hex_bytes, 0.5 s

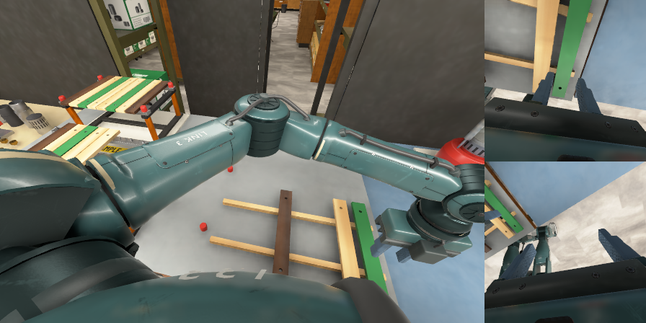R 477 255 -8, 0 100 0, 87 0 -49, 110. L 304 419 154, 0 100 0, 98 0 -22, 40. Base. Head 30 45. Camera 515, 0 70 71, 100 0 0

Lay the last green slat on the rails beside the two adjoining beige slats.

8008008008008008000009D77FEA38800800800A2F800800800800800
